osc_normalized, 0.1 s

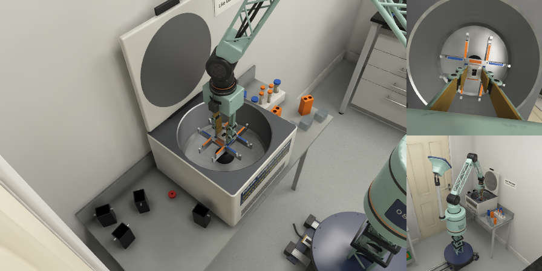R 277 -664 238, 0 0 -100, 0 100 0, 42. Base. Camera 875 -158 1167, -45 -46 -77, -66 74 -6

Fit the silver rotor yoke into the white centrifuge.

[-0.001, 0.001, -0.052, 0.000, 0.000, 0.000, 0.64, 0.000, 0.000, 0.000]
